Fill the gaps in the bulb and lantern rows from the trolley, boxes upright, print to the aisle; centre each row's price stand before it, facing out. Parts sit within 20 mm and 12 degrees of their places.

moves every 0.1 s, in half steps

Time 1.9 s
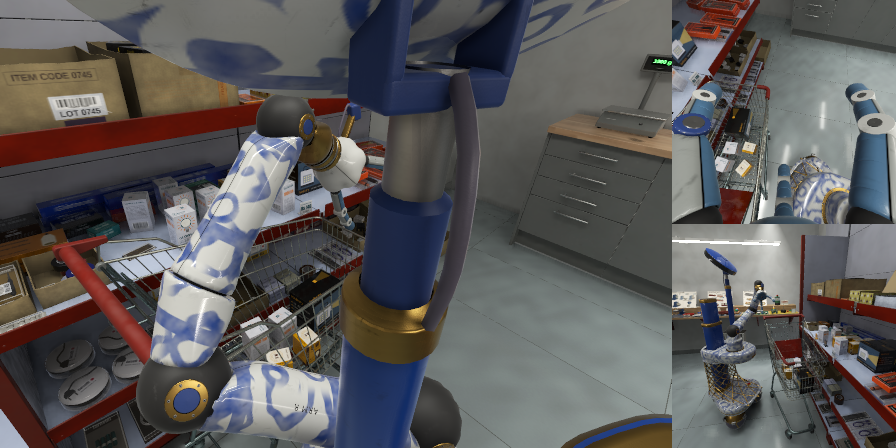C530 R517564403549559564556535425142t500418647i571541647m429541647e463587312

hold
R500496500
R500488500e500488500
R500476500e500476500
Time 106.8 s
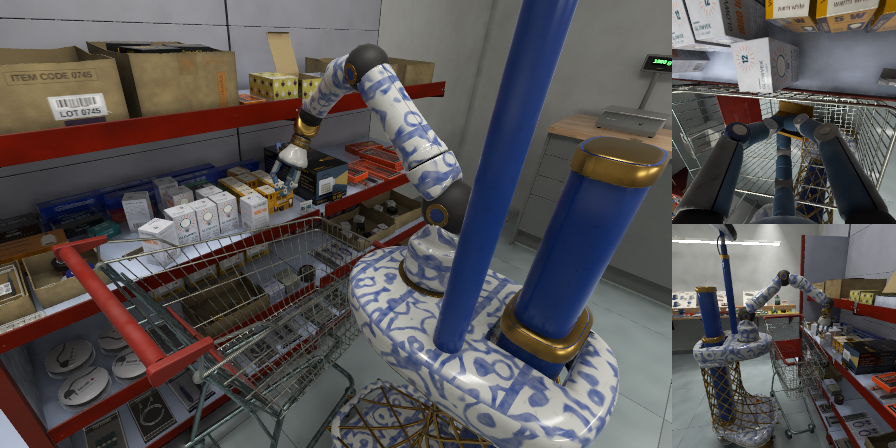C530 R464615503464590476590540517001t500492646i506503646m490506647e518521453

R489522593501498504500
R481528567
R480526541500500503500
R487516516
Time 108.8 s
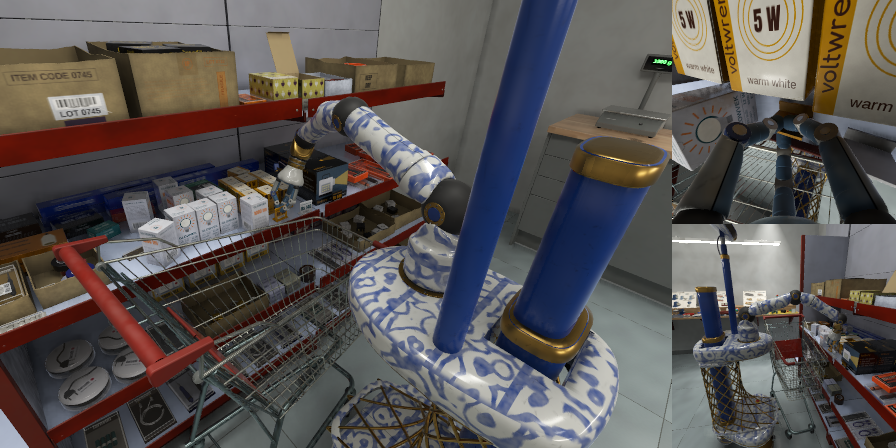C530 R459640519468591473590538520001t500492646i506503646m490506647e512549469

R503502498t500501500i499500500m501500500
Rt500499500i501500500m499500500
Rt500498500i501501500m499501500
Rt500498499i502501499m499501499
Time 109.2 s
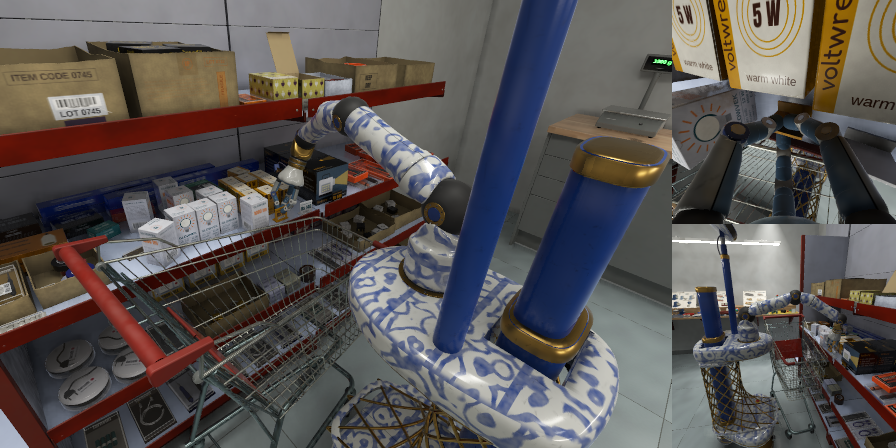C530 R460640519468591473590538521005t500490647i508503647m488506647e512548469

Rt500497499i502502499m498501499
Rt500491500i509506500m493504500
R500498500t500492501i507505501m494504500
R500484500t500495501m497502500
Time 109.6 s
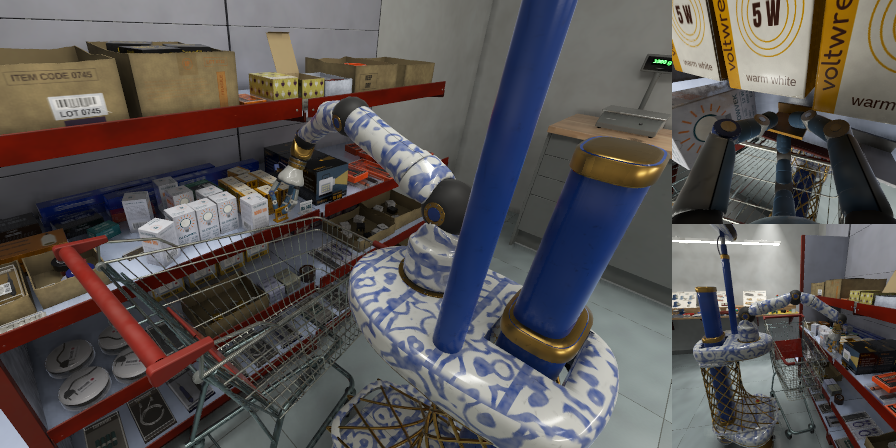C530 R460639519468591473590538521020t500482647i514508647m483510647e512549469

R501470502i502502500m501500500
R504460502500502500500
R509456506503504500500t500497500i503502500m499500500
R522462511512506504500t500493500i506504500m495503500
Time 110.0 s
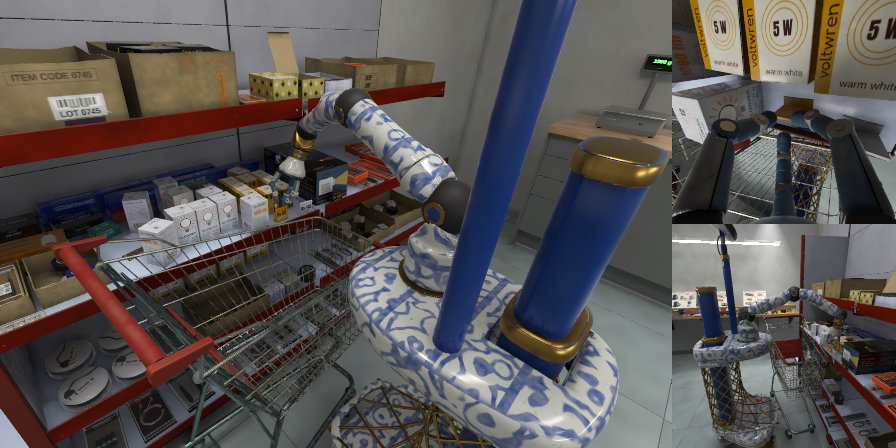C530 R461631520467591476590538520022t500481647i516510647m483509647e513543468

R538470515522512507500
R551474518526516509500
R558476520529516509500i502501500
R561476521530516511500e536432468
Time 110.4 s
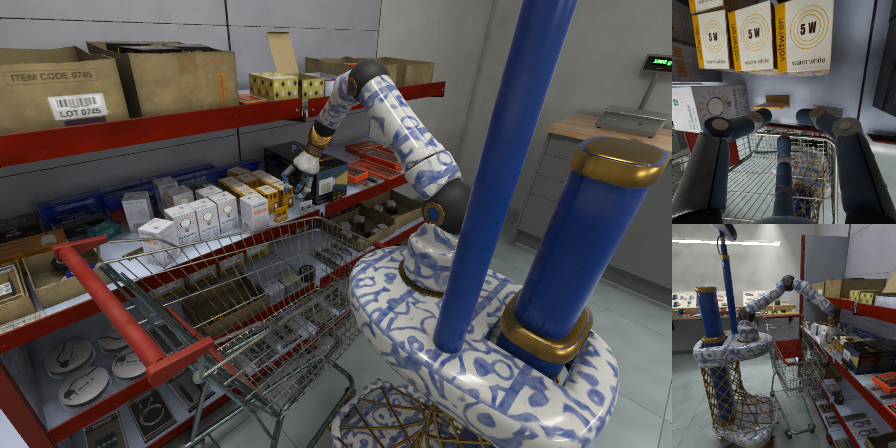C530 R472626525459591499590541517033t500475647i521513647m479512647e520527462

R561476521529516509500e538440471
R557480521527518508500
R550486519526516509500
R535494512521512505500
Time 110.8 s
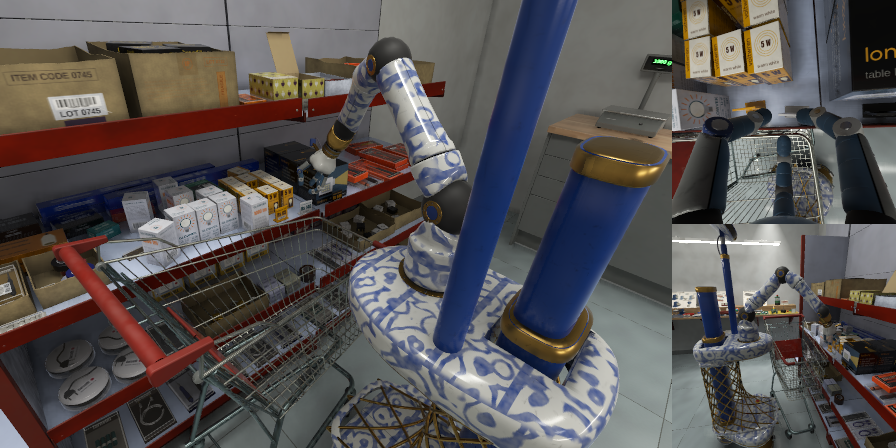C530 R484622530454586522589544515034t500475647i521513647m479512647e530516457

R519502506514508502500
R506504501
R502502499503502500500
hold
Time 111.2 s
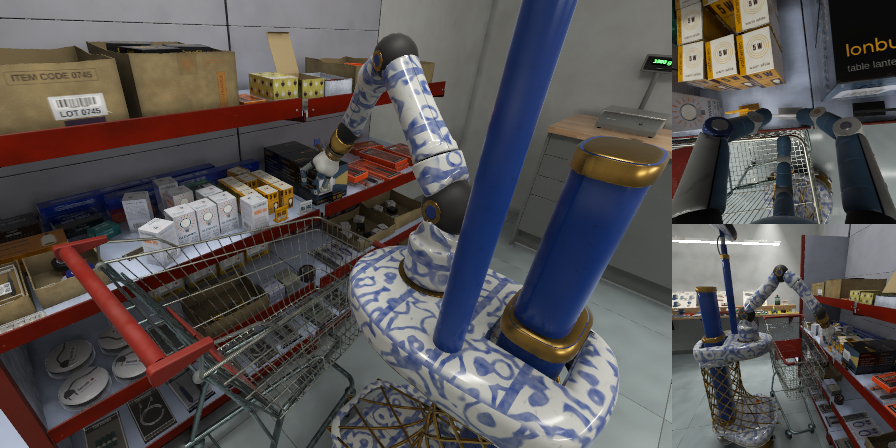C530 R485622530454584528589544514034t500475647i521513647m479512647e533514456

hold
R492516503
R486532508
R482540510
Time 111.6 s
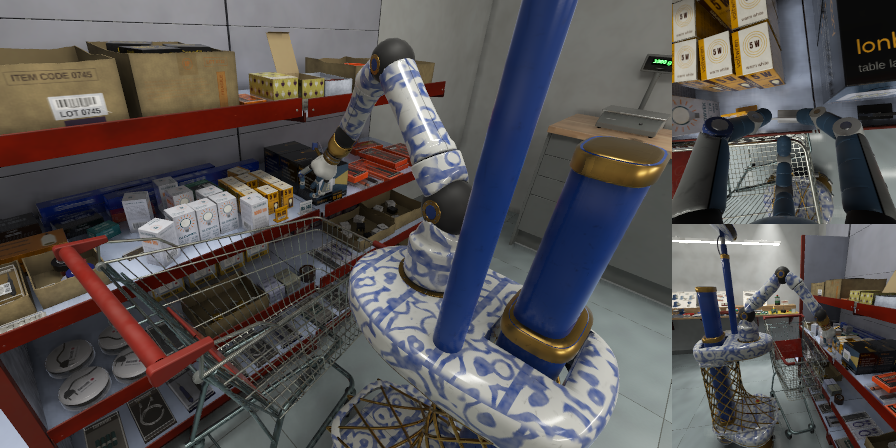C530 R483627531454584527589544514034t500475647i521513647m479512647e532516459

R486538508
R490534502
R493528500
R497526500
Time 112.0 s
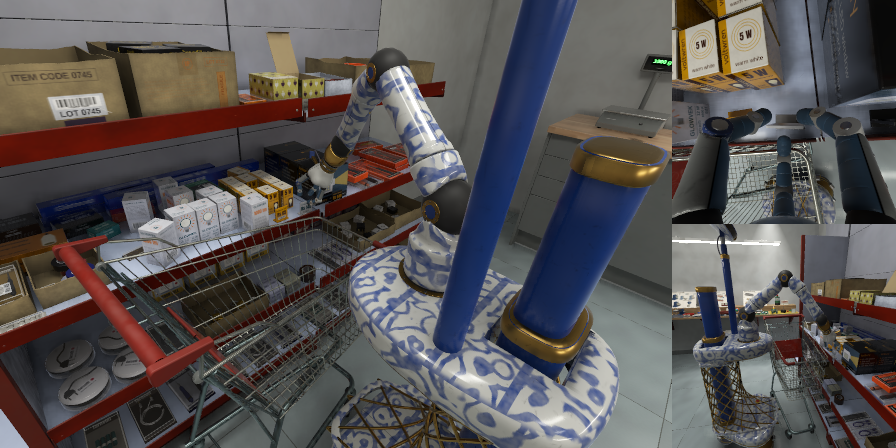C530 R481634532454584527589544514034t500475647i521513647m479512647e530521463

R496526498t500504500i498499500m503498500
R496524498t500506500i496497500m505497500
R498522497t500506500
R500514497t500506500i496497500m505497500
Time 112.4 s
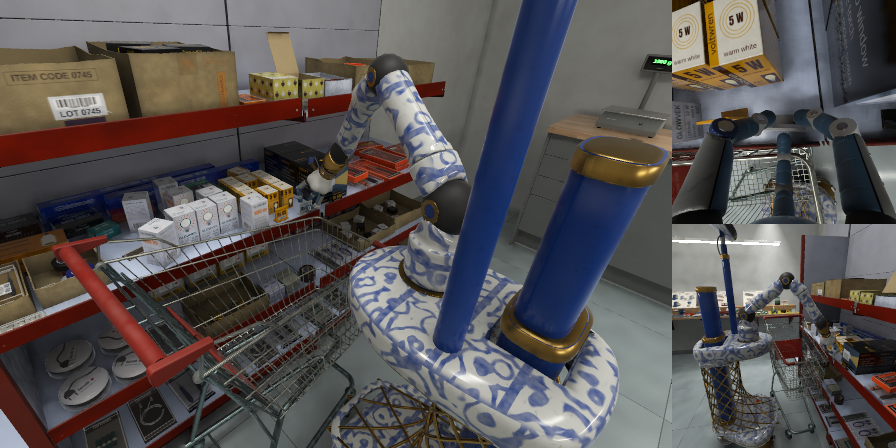C530 R480640531454584527589544514024t500481647i518510647m483510647e531524466

R500504497t500506500i496498500m505497500
Rt500506500i496498500m505497500
R503498498t500506500i495498500m505497500
Rt500506500i495498500m505497500
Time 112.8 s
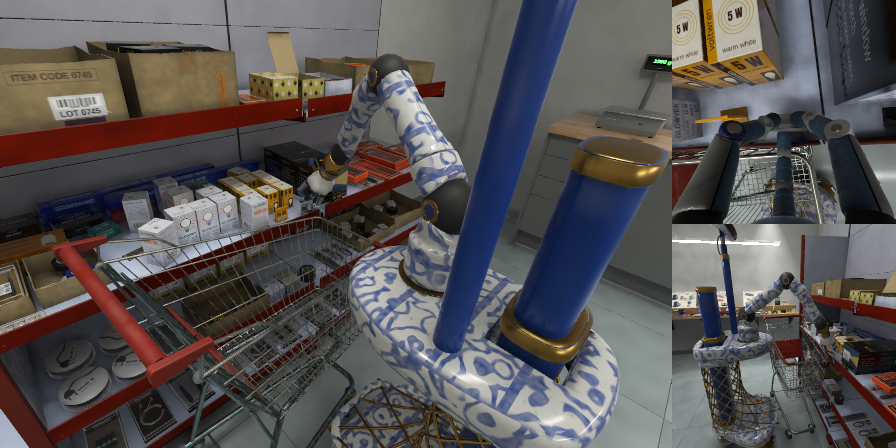C530 R481640531454584528589544515012t500488647i514508647m488507647e532524466

R502500499t500502500i495497500m501499500
R500500497t500500499i495497500m500500499
R502500496i495497500
R505498494i495497499
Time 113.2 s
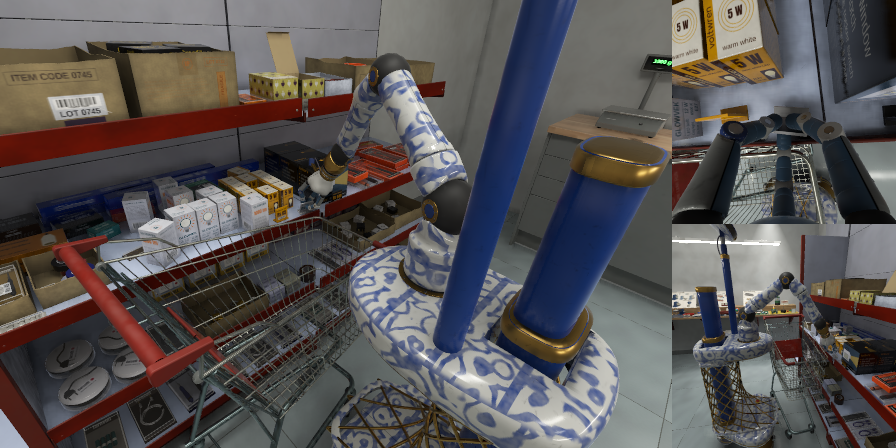C530 R481640530454584528589544515008t500489646i509505647m488507647e532524466

R506500491i495497500
R508500490t500502499i497498498m504498498
R509500491t500506498i493496496m508495496
Rt500509496i490495492m513493493
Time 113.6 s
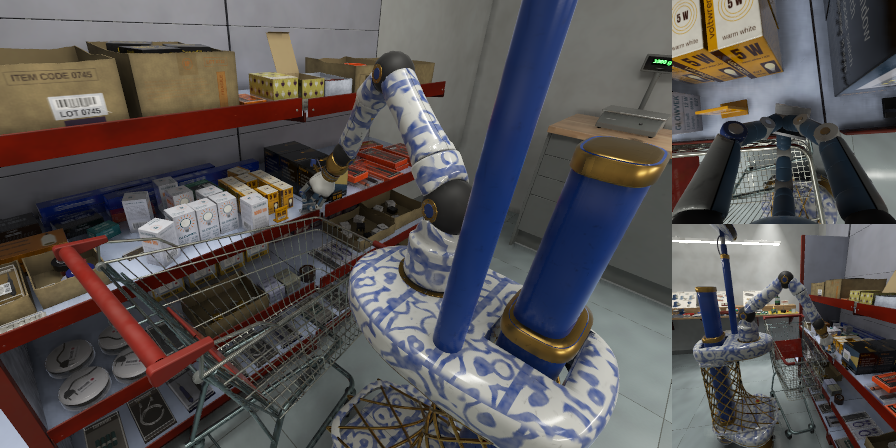C530 R483640528454584528589544515003t500491646i506503646m489506646e534523466

Ri490495493
hold
hold
R497476485497500500500
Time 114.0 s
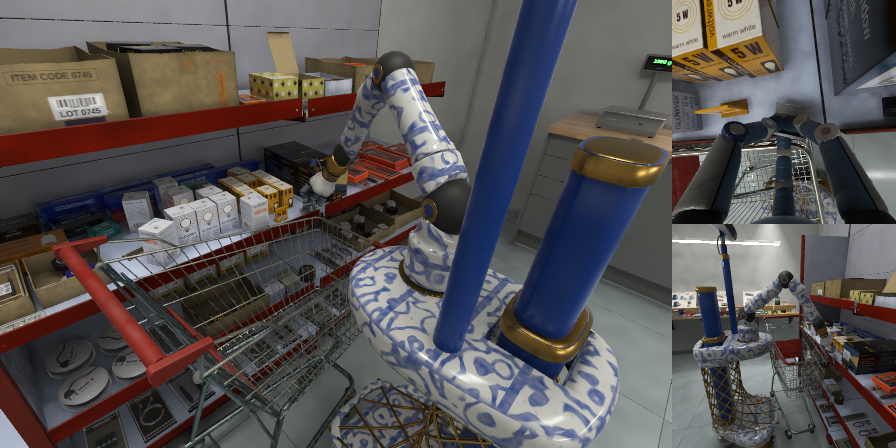C530 R483639528454584527589544514002t500491645i505502645m490506646e534523466

R490456465496498498500
R476452438494496495500
R464460418489494491500
R455468407486494488500
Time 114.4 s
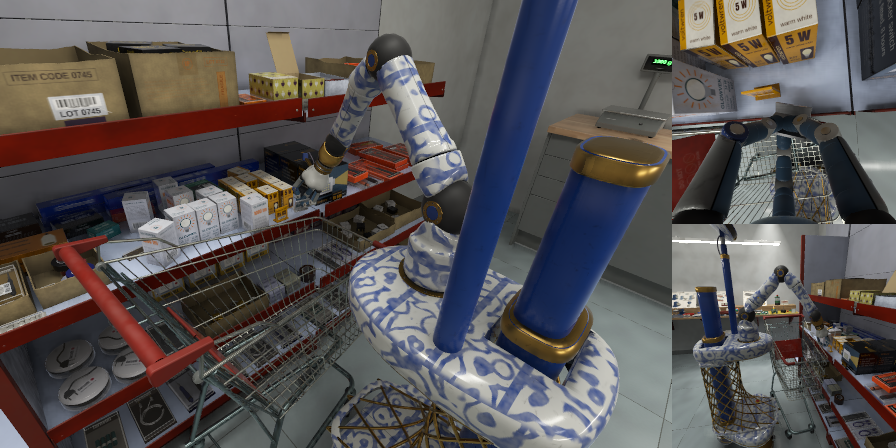C530 R477630513457588521590541515002t500491645i505502645m490506646e529514454

R449474406486492488500
R441478409486492488500
R434480412486492488500
R427478417486490488500
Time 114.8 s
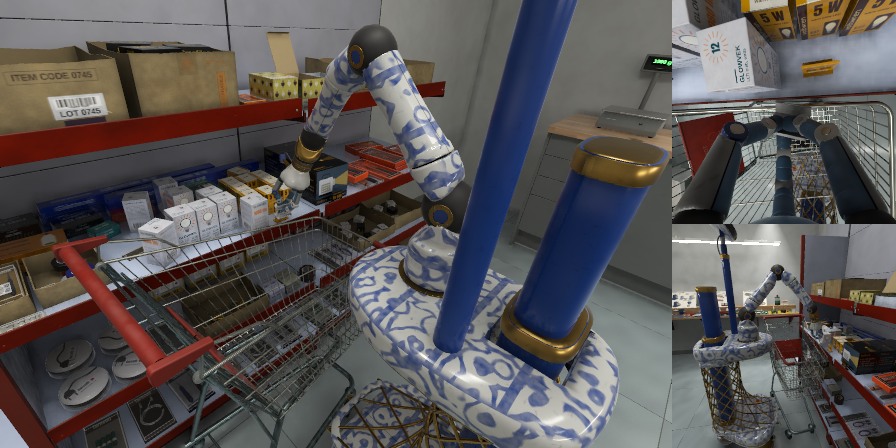C530 R463625494464593509592534517002t500491645i505502645m490506646e519510440

R423478422486490488500
R418478428488492489500
R413478434489492491500
R409480439489492491500
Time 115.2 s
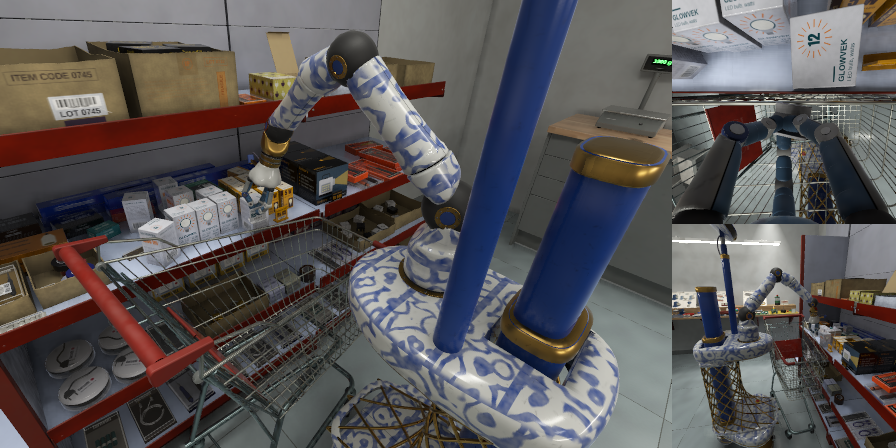C530 R445620478471596499594528520002t500491645i505502645m490506646e509513430

R408484445490494492500
R405490454493494493500
R408498467493494493500
R426508486493496497500
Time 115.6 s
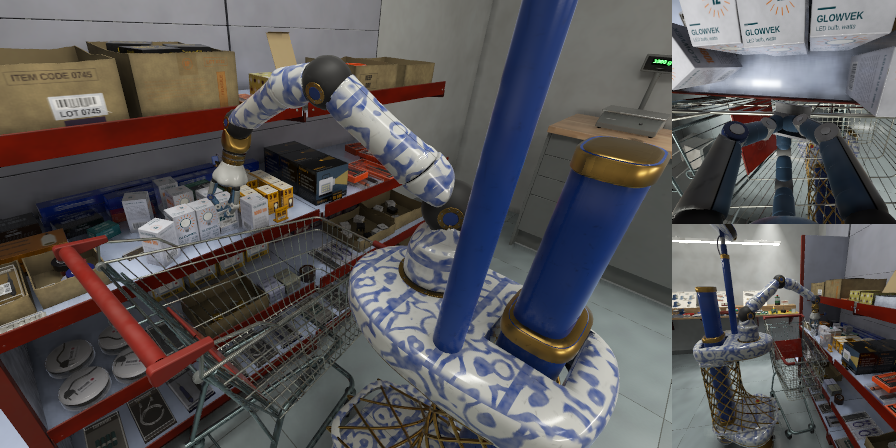C530 R425619469478597492595523522002t500492645i505502645m490506646e498523427

R452514502497498500500
R477510506498498501500
hold
hold
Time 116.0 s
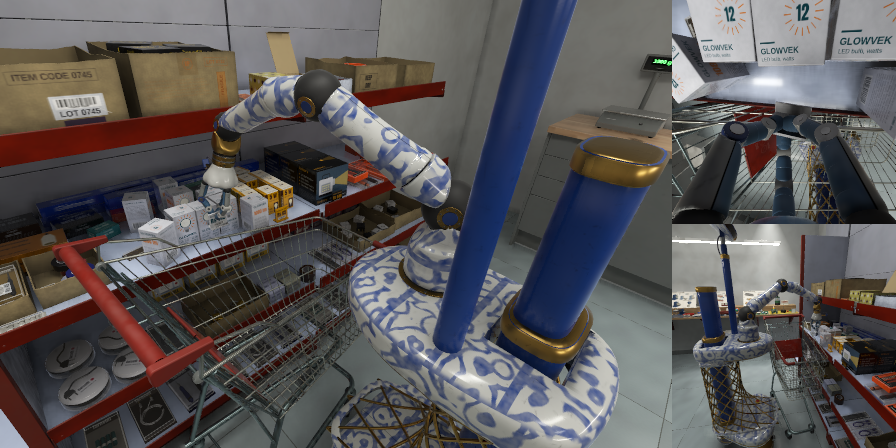C530 R421621470478597490594524523002t500492645i505502645m490506646e494530429

hold
R495522506502498503500
R488544514503496505500
R484554516505496507500
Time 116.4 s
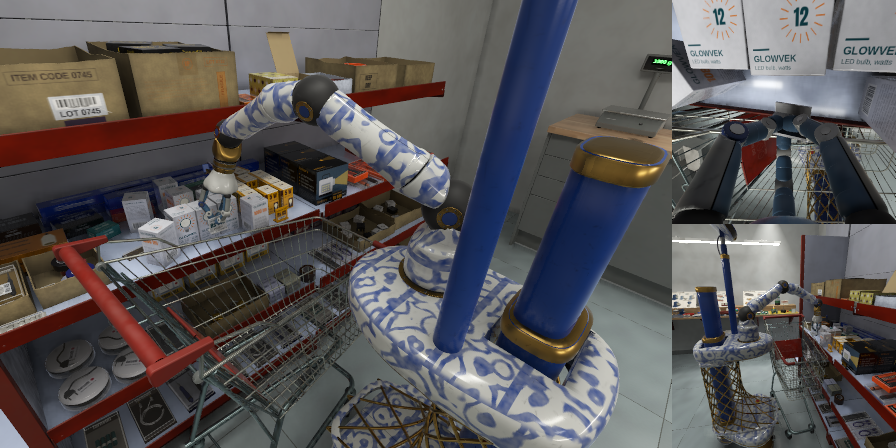C530 R419627472476597492593525525002t500492645i505502645m490506646e492532430

R486556515505496507500
R488552514505498507500
R488546511
R491532509
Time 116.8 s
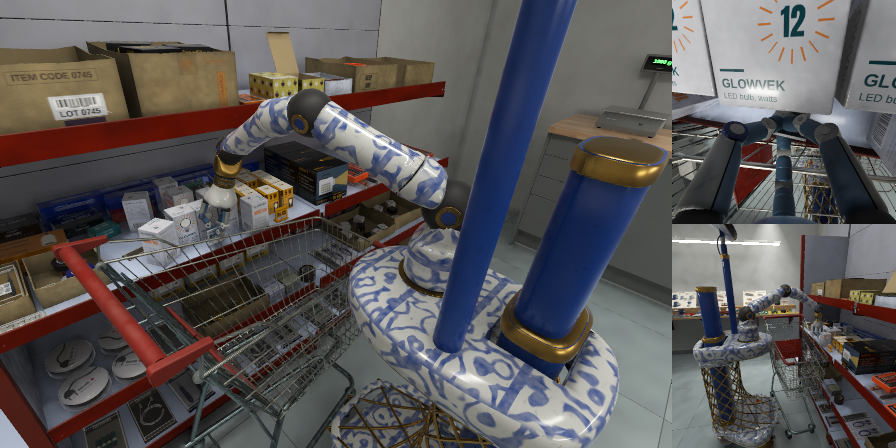C530 R416638475473596493592528527002t500492645i505502645m490506646e490539433

R495522506
R498512504
hold
R500498500
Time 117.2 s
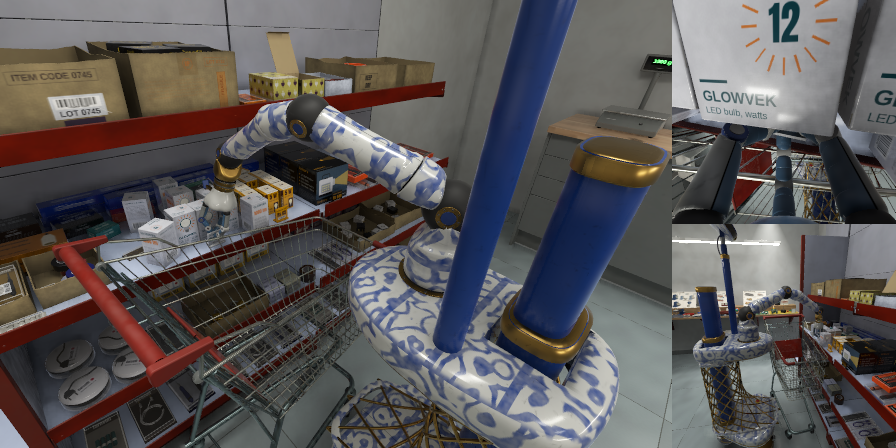C530 R416640476473596494592528527002t500492645i505502645m490506646e489542434

hold
hold
R500500500500498500500t500503498i495498496m507496496
Rt500496500i504503500m500500499
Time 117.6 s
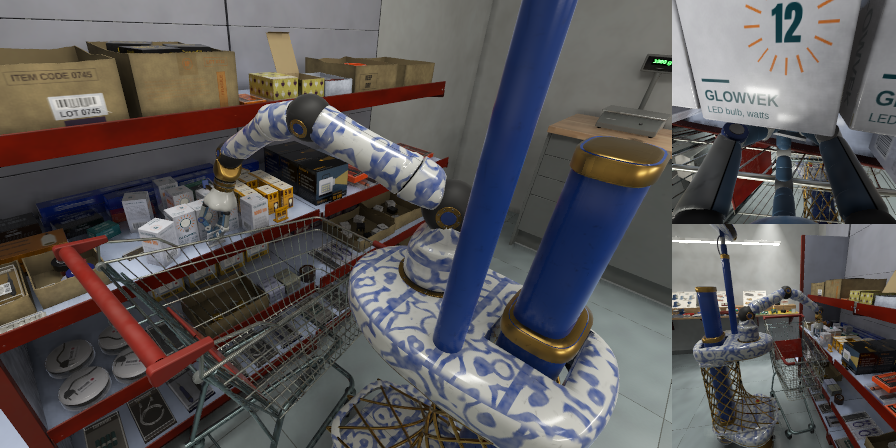C530 R416640476473596493592528528002t500491645i506503645m490506646e489542434

Rt500491501i509506501m495503500
Rt500491502i510507502m495503501
Rt500492501i509506502m495503501
Rt500497501i504502501m498501501
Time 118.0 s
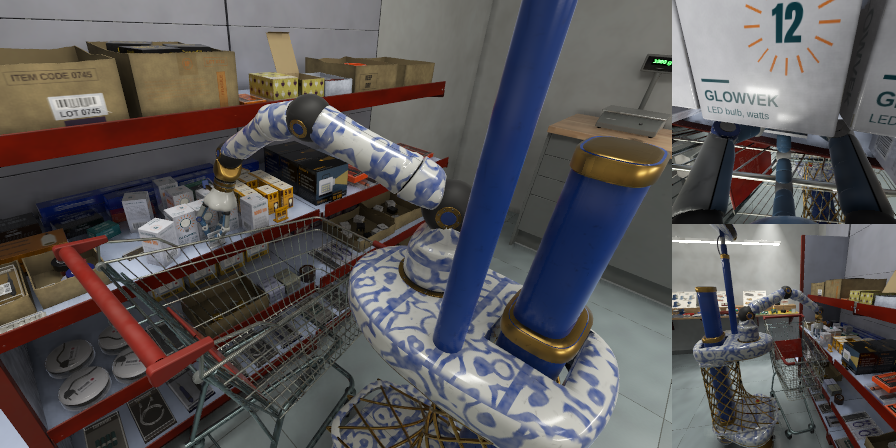C530 R416640476473596493592528528021t500481647i516509647m485509647e489542434

hold
R500498500t500501500
R500486500i499500500
R502470499t500498500i501501500m498501500
R504456499501500502500t500492500i506504500m493504500
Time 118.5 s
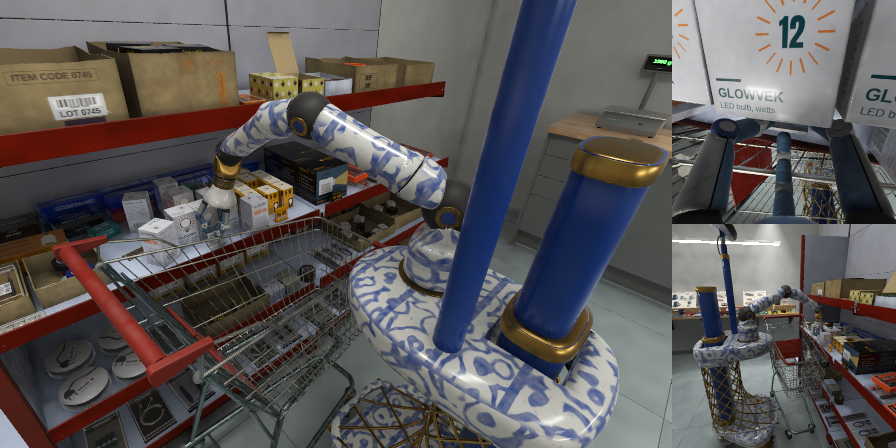C530 R416637475473596493592528528021t500481647i516509647m484509647e489540434

R511446502505502504500t500487500i511507500m489507500
R533440509515502507500t500484500i515509500m485509500
R556438514524504513500t500483500i517509500m484509500
R574444519528504515500t500482500i517509500m483510500
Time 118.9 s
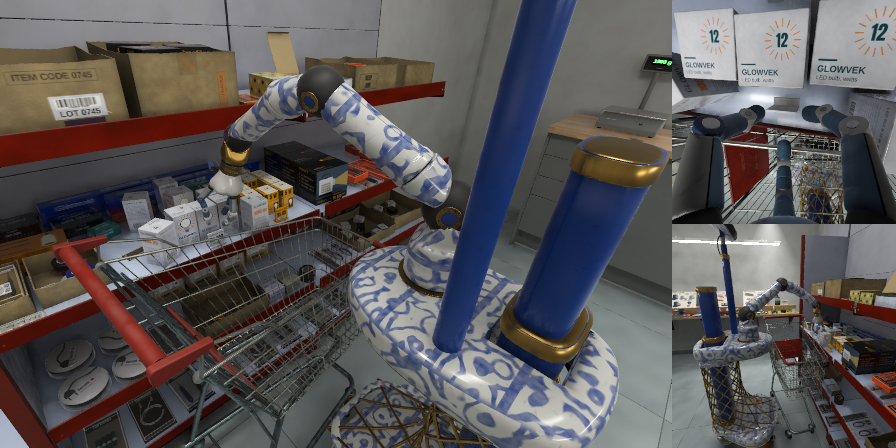C530 R422624478467594504591531529054t500464647i530518647m470517647e497525429

R584452522529504514500t500482500i517509500m483510500
R587458527531506513500t500486500i513508500m487508500
R588462529531508510500
R586468528530506508500t500496499
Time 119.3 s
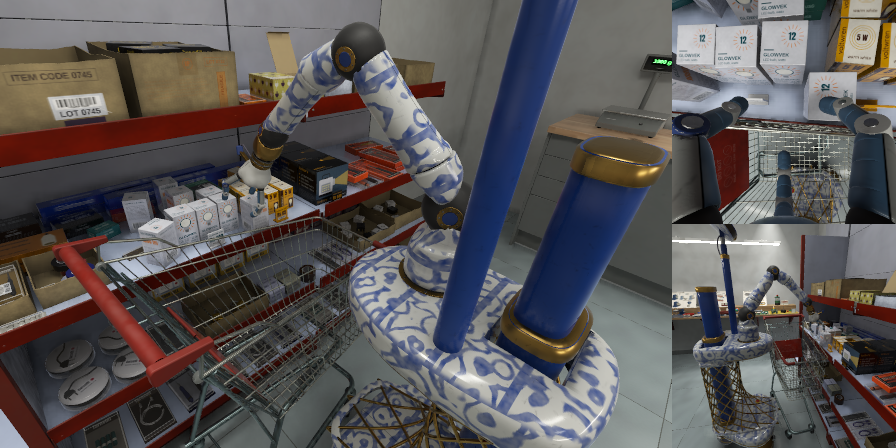C530 R441614483458587526588533533092t500446647i547527647m454527647e513508424

R577474527529506507500
R556484524522504504500
R534496518514502502500
R515502511
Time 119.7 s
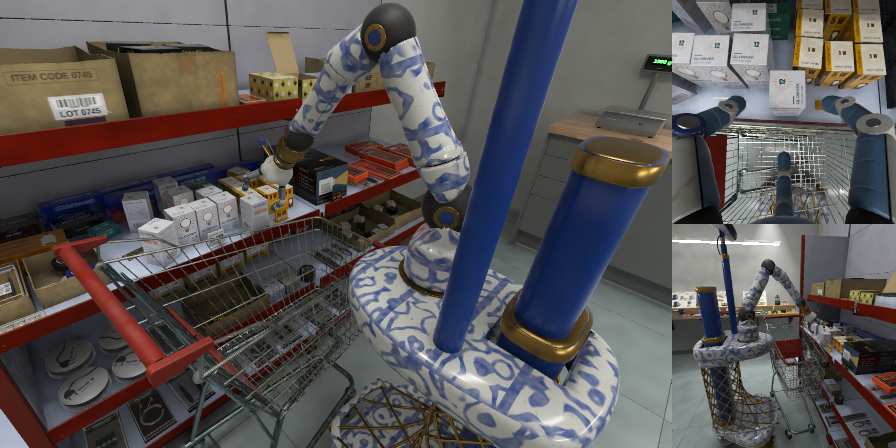C530 R453610488455579541588531536095t500444646i548528647m453528647e524502425

R505502504
hold
hold
hold
hold
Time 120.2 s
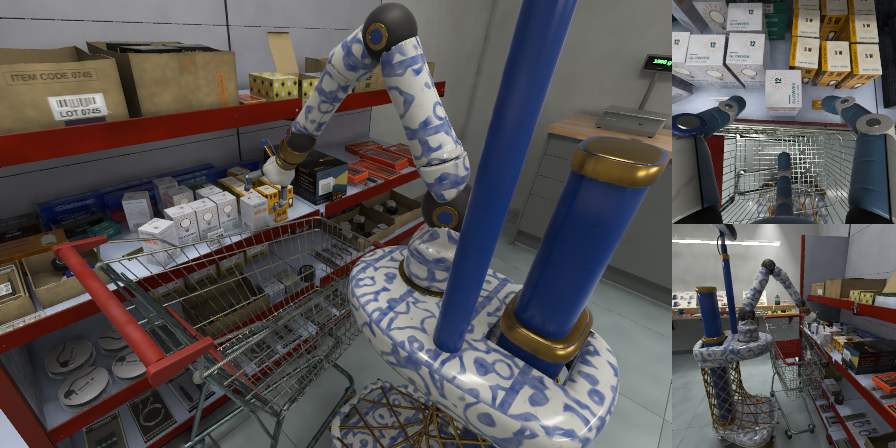C530 R454611489455579542588531536095t500444646i548528647m453528647e524502426

R487522509t500501500i499500499m500499499
R475544520
R470554523
R472550522
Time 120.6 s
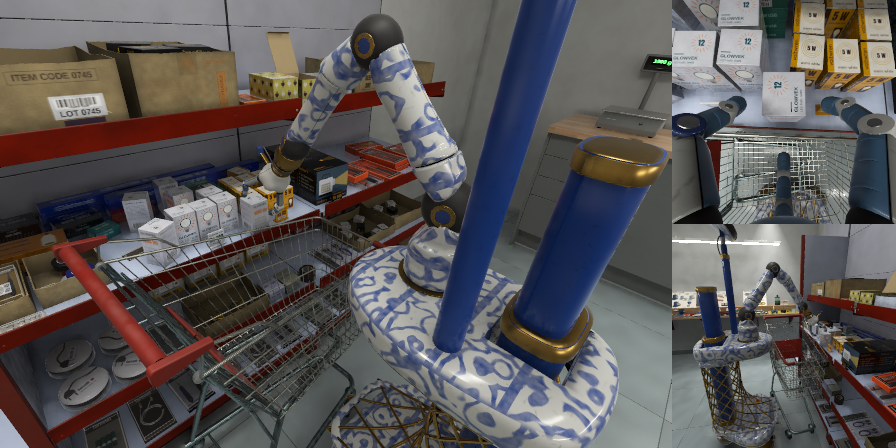C530 R449618492455579542588531536093t500445646i547528646m453527646e519507432

R475546520501500502500
R478542520t500503500i497498500m503499500
R481532515t500508500i493495500m508496500
R486522512t500512500i489493500m511494500
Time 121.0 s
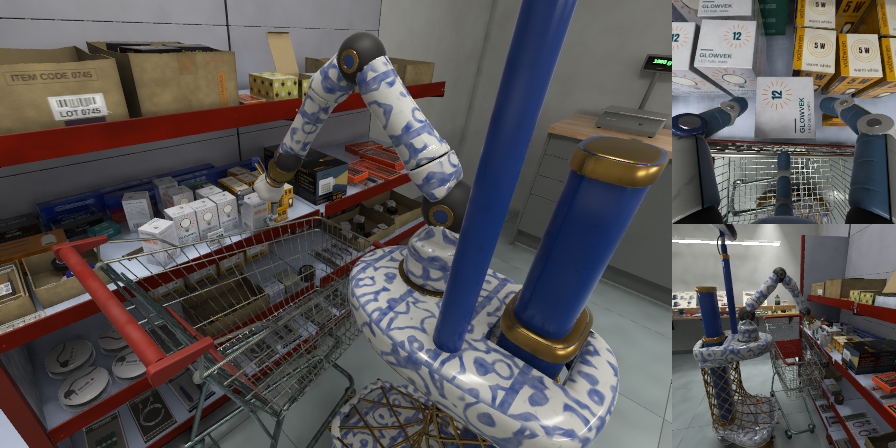C530 R445627497455579542588531536088t500448646i544526646m455526646e513514440

R492512506t500512500i489494500m511494500
Rt500512500i490494500m510494500
R500500500t500501500i498499500m502499500
Rt500503499i493494499m505497499
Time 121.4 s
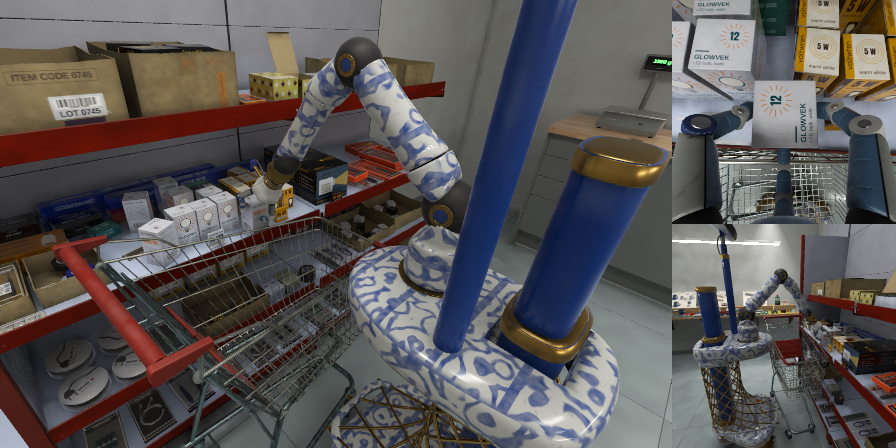C530 R443629497455579542588531536067t500458647i537523647m466519646e512516441

Rt500508498i487490497m509495498
Rt500511498i485489496m512493497
Rt500515497i484488495m512493496
Rm511494497
R500500500
Ri484487495
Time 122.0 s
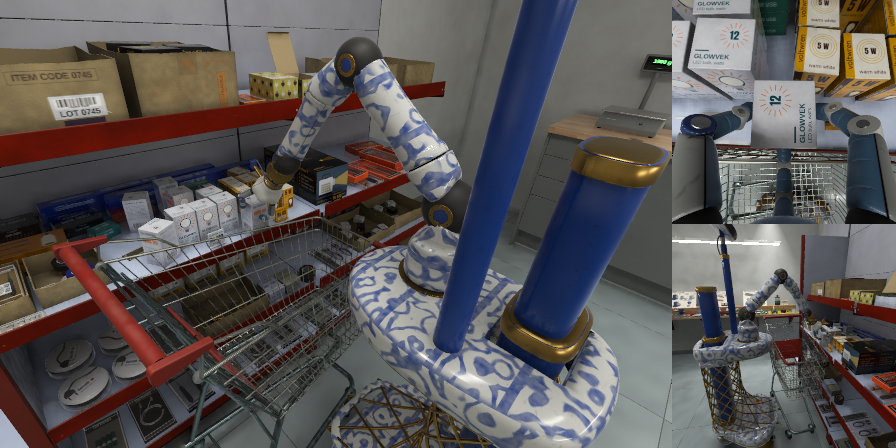C530 R444629497455579542588531536062t500459646i535522646m471517645e512516441

hold
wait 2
R508480504
R519458509502502499500
R537444521500502497500i486485495m505496499
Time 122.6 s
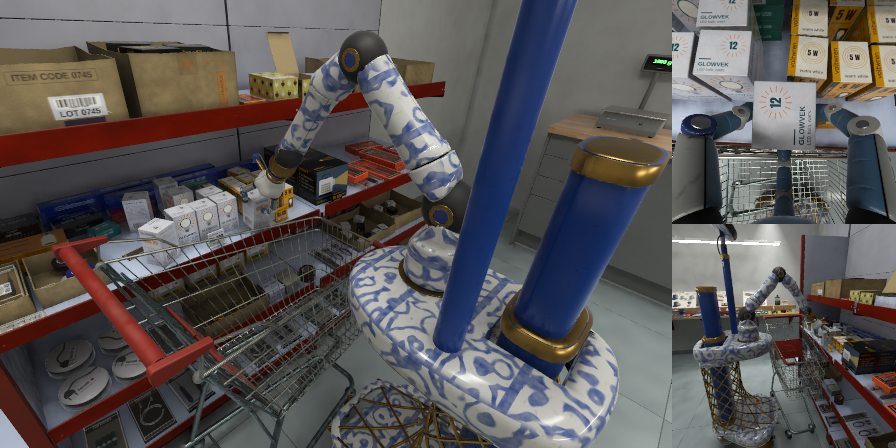C530 R446623499456579543588530535059t500459646i534522646m474515645e514513439

R553442531
R565450545498500497500i486484495m505497499
R570458551498502497500
R569468554i487483495
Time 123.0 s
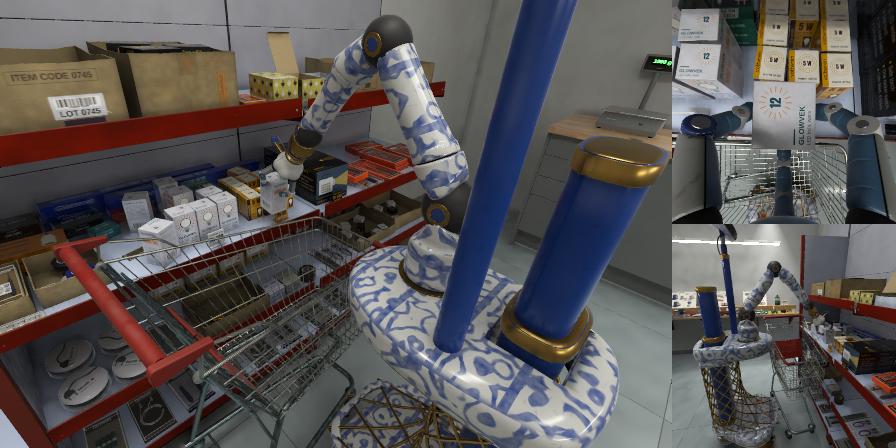C530 R461613508457580542589529534059t500459646i534522646m474515645e525506439

R570474558500502500500
R568482562501502502500
R558490559502502503500
R540498550i488483495m504498499
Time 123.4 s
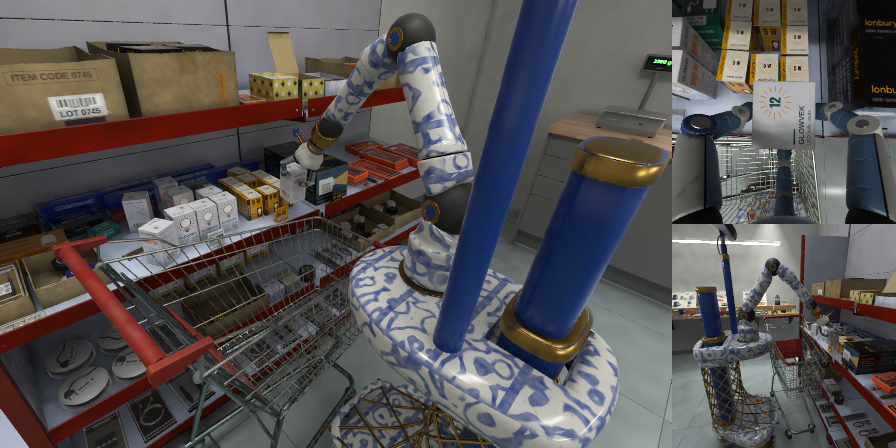C530 R474610521457579543589530533059t500459646i534521646m474515645e538505446

R522502536
R508502519501500502500
hold
hold
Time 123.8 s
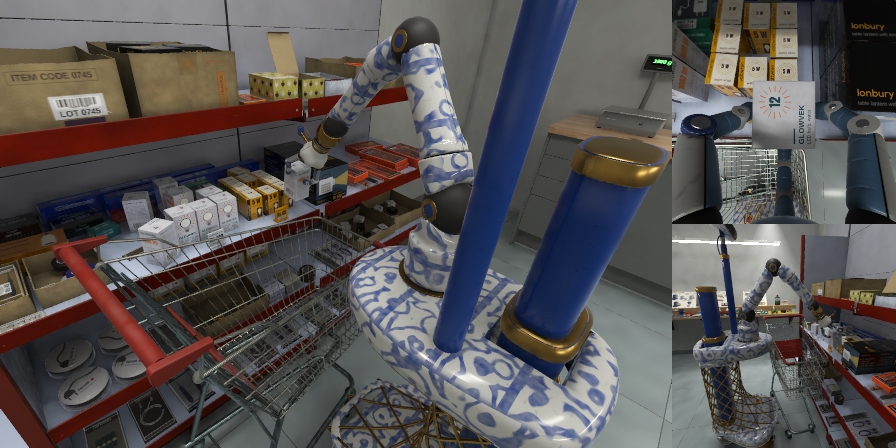C530 R476610524456579544589531534059t500459646i535521646m474516645e541506450

Ri487483495m502498499
R500502500
R500516507495502493500
R498530514494504487500
R489536515495502489500
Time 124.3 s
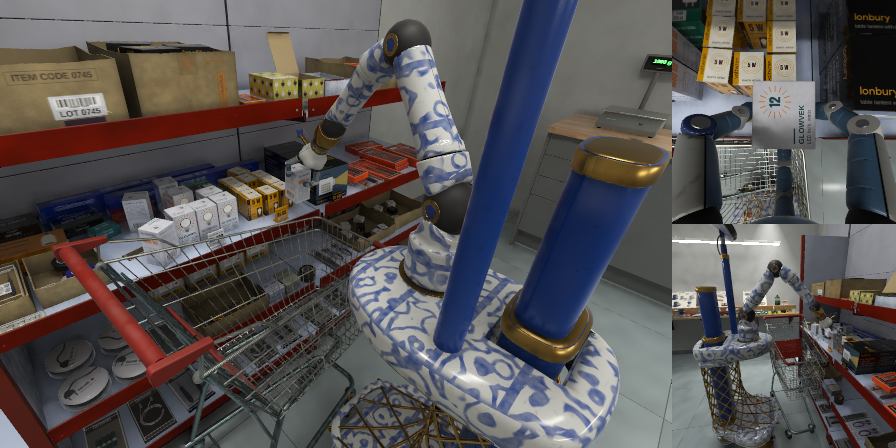C530 R476614526461582542591528532059t500459646i535521646m474516645e535508450

R489538515497502492500
R489538512498502494500
R484536509
R483534507
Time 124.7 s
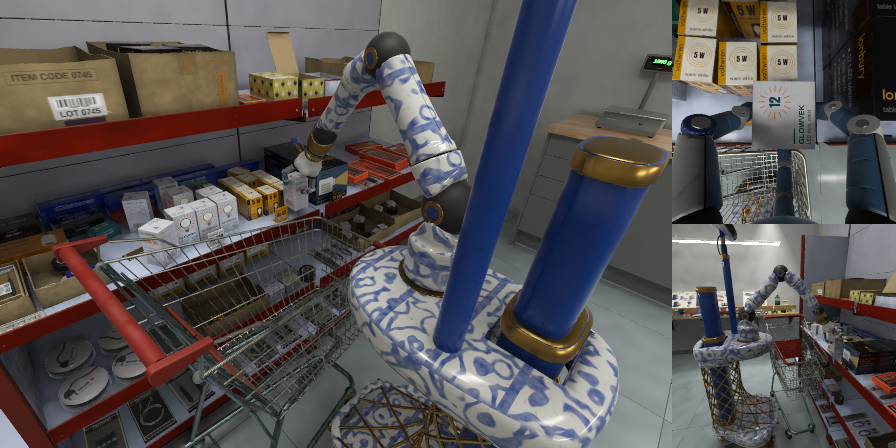C530 R473622529465584541592524530059t500459646i535521646m474516645e527514453

R486530508m501498500
R489524505
R492518503t500510498i490487497
R497510502t500503499i497496499m501500499
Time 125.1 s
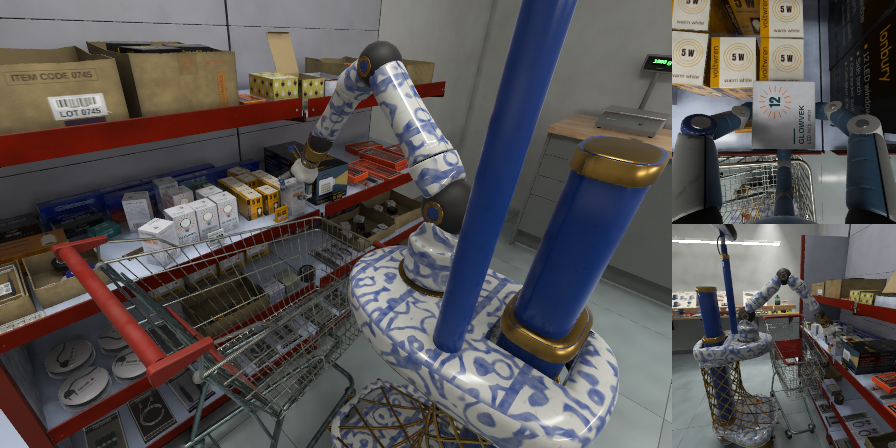C530 R471628530465584541592524530059t500459646i535521647m474516645e525518456

R498504501t500499500i501500500m500501500
Rt500499500i501501500m499501500
Rt500499500i501501500m498501500
Rt500498500i501500500m497501500
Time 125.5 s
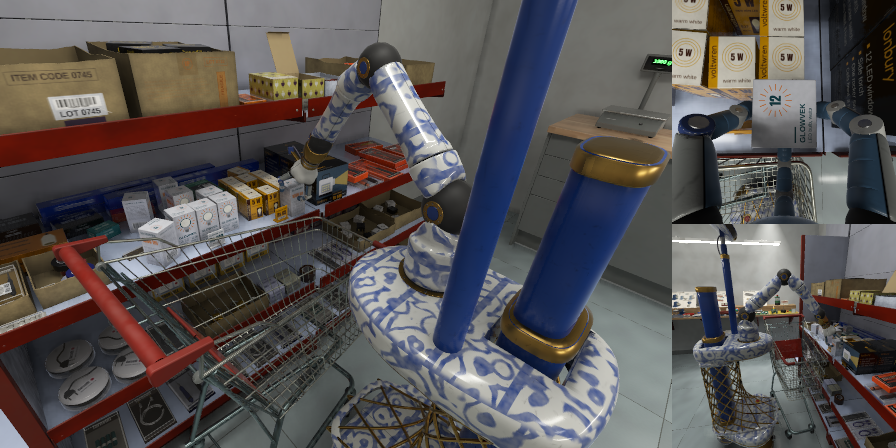C530 R470628530465584541592524530064t500456646i537523647m473516645e525518457

Rt500495500i504502500m493504501
Rt500491500i508503500m486508502
Rt500494500m487507502
Rt500498500i504502500m490505501
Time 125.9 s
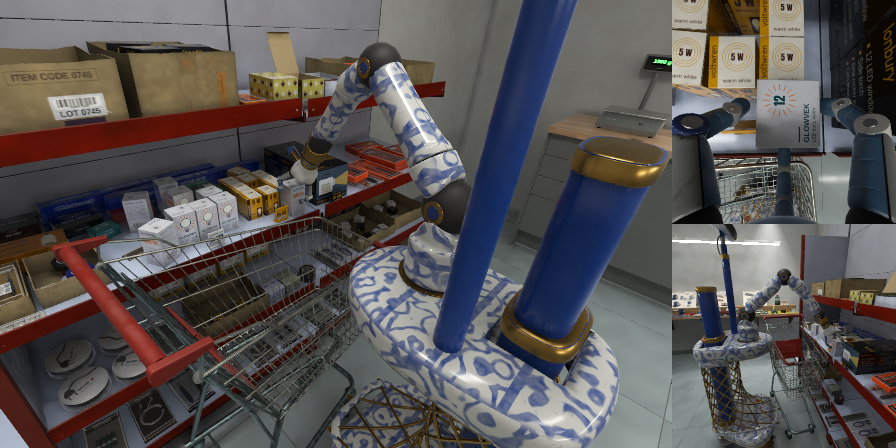C530 R470628530465584541592524530083t500449646i544525647m460523647e525518457

Ri501500500
R500496500i499499500
R500484500t500501500
R502470499t500497500i502501500m496502500
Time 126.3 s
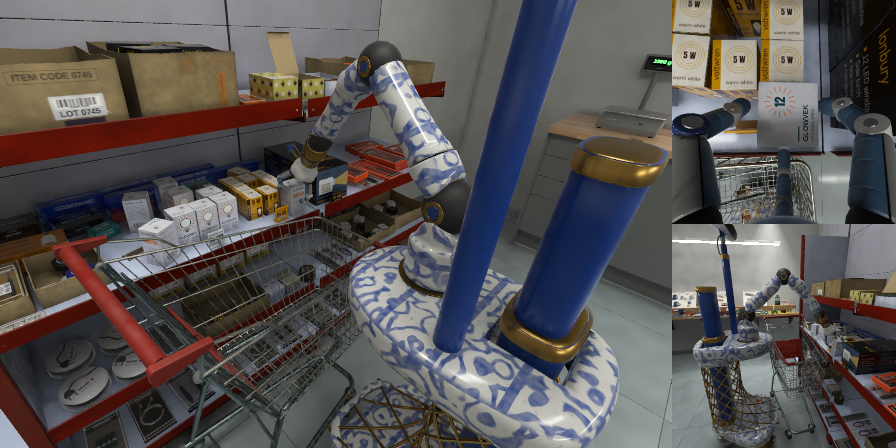C530 R470626530464584541592524530084t500450646i544525647m457525647e525518456

R503462498500498500500t500492500i507504500m492505500
R501460492t500492500
R488470479502496499500
R470480465502492499500
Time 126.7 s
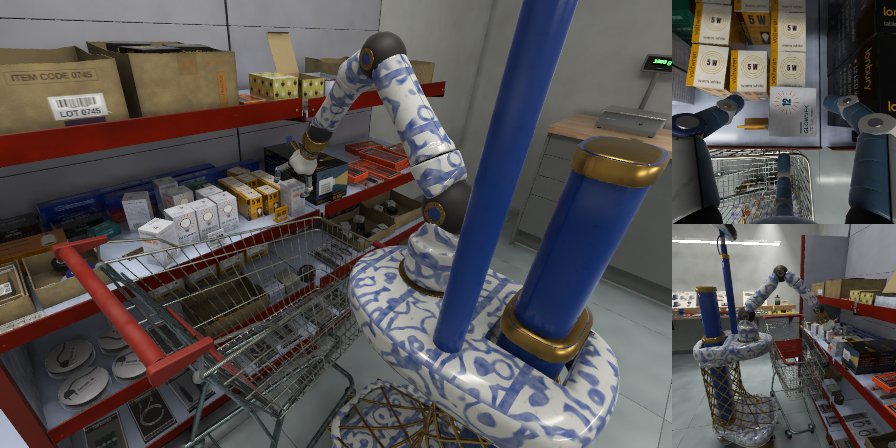C530 R469619527464584541591524533100t500442647i550529647m450529647e525513451

R451486447503490498500
R437488434503488498500
R430490427503488498500m499500500
R428490426505488497500
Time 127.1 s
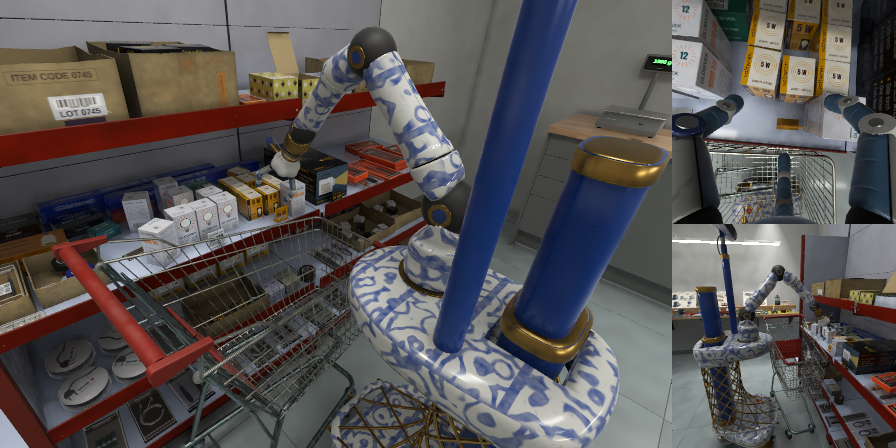C530 R455616513461583539588521542101t500442647i551529647m450529647e519511441

R427490424505486497500
R427492424503486498500
R428492426503488498500
R427492427503488498500
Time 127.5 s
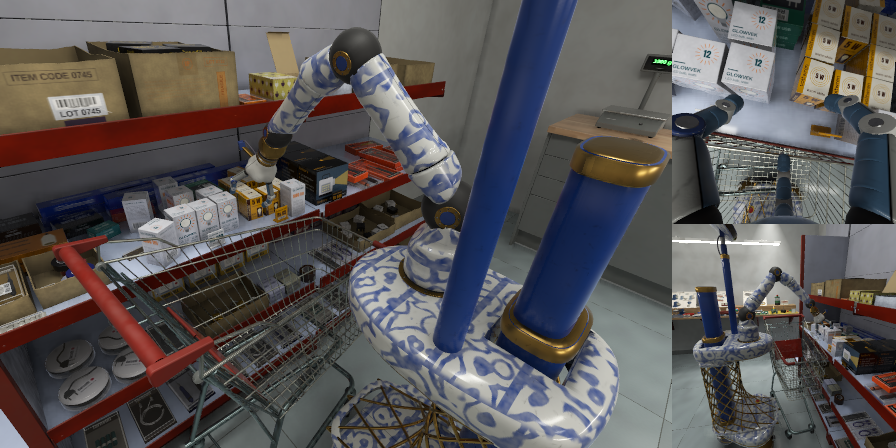C530 R439615496459583538584518551101t500442646i551529647m449529647e510512429

R426490425506488498500
R427490427506486498500
R427488427503486498500
R428488428503488498500
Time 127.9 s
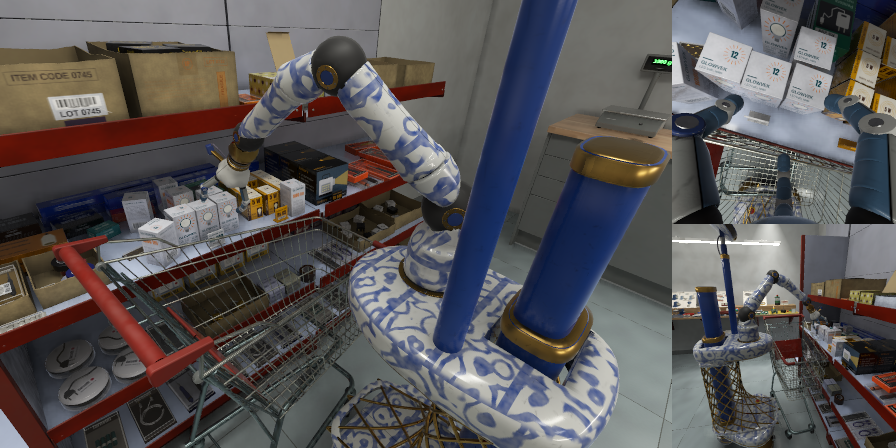C530 R422612481457583536579515559101t500442646i551529647m449529647e503515416

R428488426503488498500e475520454
R428486426503486498500
R428484428503486498500
R428484428503486498500
